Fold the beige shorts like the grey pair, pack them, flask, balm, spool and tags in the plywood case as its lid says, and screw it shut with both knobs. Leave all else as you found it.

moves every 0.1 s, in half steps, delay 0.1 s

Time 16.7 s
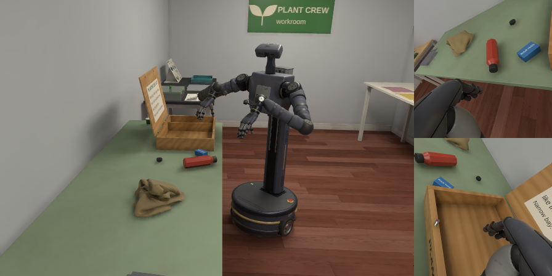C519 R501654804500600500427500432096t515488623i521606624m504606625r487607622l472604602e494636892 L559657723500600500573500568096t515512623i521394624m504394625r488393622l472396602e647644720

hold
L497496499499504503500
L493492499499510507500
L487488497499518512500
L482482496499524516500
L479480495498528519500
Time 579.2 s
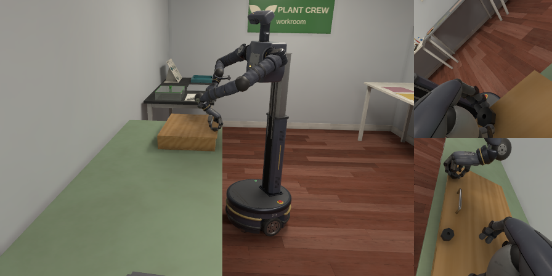C519 R512640867500600500446500416061t515509625i523585626m506585625r490540566l479539560e531581968 L513666778500600500404500527026t515473624i523433625m506433625r490457556l478459551e553587756

L501500497500552500500
L501500497500552500500
L499500498500554500500
L499500498500554500500
L499498498500552500500
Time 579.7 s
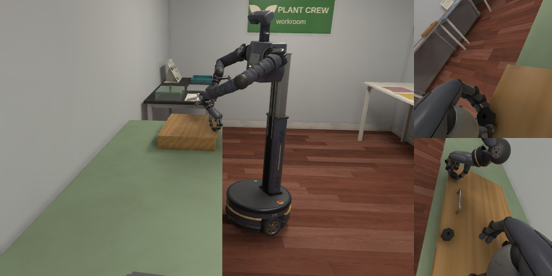C519 R512640867500600500446500416061t515509625i523585626m506585625r490540566l479539560e531581968 L514666779500600500429500570026t515474624i523433625m506433625r490457556l478459551e551583755

L499500498500552500500
L499500498500552500500
L499498498500554500500
L498500496500554500500
L498500496500552500500
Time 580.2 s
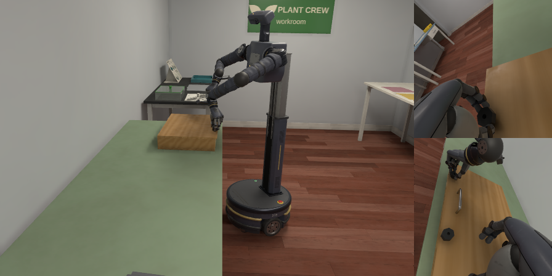C519 R512640867500600500446500416061t515509625i523585626m506585625r490540566l479539560e531581968 L514666779501600500471500596026t515474624i523433625m506433625r490457556l478459551e552579752

L499498498499552503500
L499500498501552502500
L496500497500542500500
L496500497500530500500
L497500499500516500500
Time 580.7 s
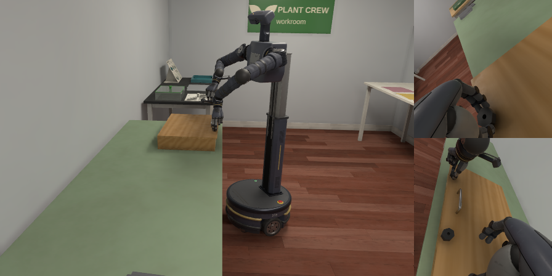C519 R512640867500600500446500416061t515509625i523585626m506585625r490540566l479539560e531581968 L514666779501600500512500599026t515474624i523434625m506433625r490457556l478459551e553575748

hold
hold
L498500496501508502500t501476492i499511497m500510496
L499500498501518502500t503466486i498516495m500515494
L497500499501528502500t503464485i498517494m499515493
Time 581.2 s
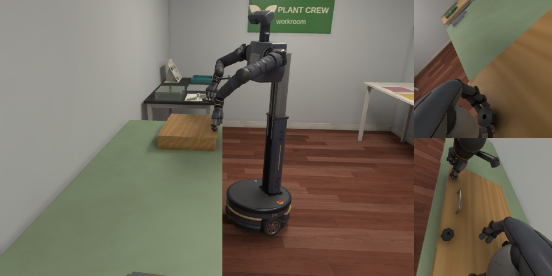C519 R512640867500600500446500416061t515509625i523585626m506585625r490540566l479539560e531581968 L514666779500600500521500598025t515474624i524434625m506434625r490457556l478459551e553573747

L496500497500536500500t503463484i497519494m499518493
L496500497500540500500
L496500497501540502500
L497500499501542502500
L497500499500542500500
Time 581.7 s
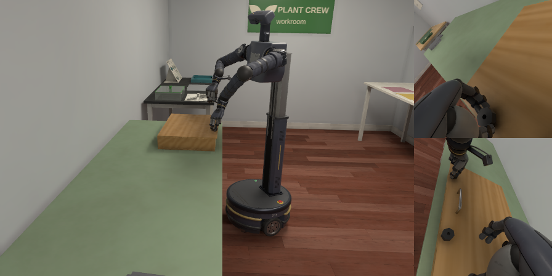C519 R512640867500600500446500416061t515509625i523585626m506585625r490540566l479539560e531581968 L514666779500600500555500584024t515474624i523434625m505434625r490457556l478459551e555569743

L497500499500542500500
L498500496501540502500
L499500498501532502500
L497500499500524500500e518498482
hold
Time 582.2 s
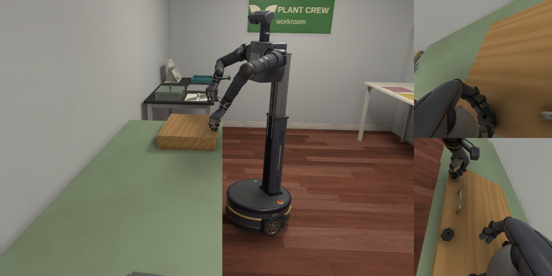C519 R512640867500600500446500416061t515509625i523585626m506585625r490540566l479539560e531581968 L514666779500600499579500562024t516474624i523434625m505435625r490457556l478459551e559566739

L496500497503504501500
hold
hold
L497500499t501471490i499514496m500512495
Lt500490498i500505499m500504499
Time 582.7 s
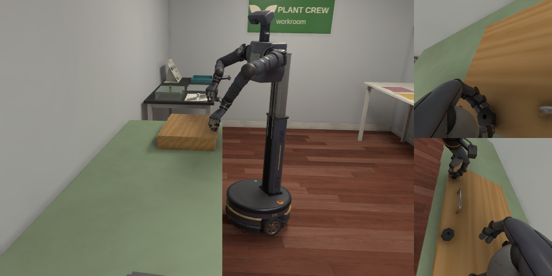C519 R512640867500600500446500416061t515509625i523585626m506585625r490540566l479539560e531581968 L514666779500600500580500560024t516474624i523434625m505435625r490457556l478459551e560566738

L497500499500498500500t500501500i500499500m500499500
Lt500502500i499498500m500498500
Lt500502500i499496500m500497500
Lt500503500i500495500m500496500
Lt500510499i500488500m500488500r500500503l500500503
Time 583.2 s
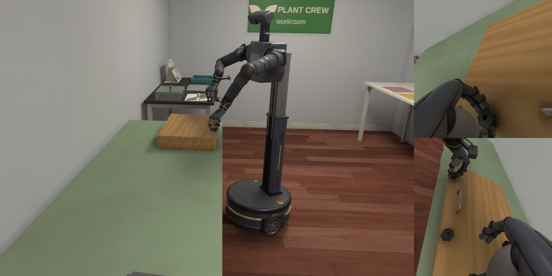C519 R512640867500600500446500416061t515509625i523585626m506585625r490540566l479539560e531581968 L513666779500600500580500560032t516478625i523430625m505431625r490457556l478459551e560566738

Lt499512499m501488500r500501504l500501503
Lt499508500i500492500m501491500r500502507l501502506
Lt500502500r500501504
L500500500500498500500t500499500i501499500r500499503l500500503
L500500500500484500500r500500502l500500502
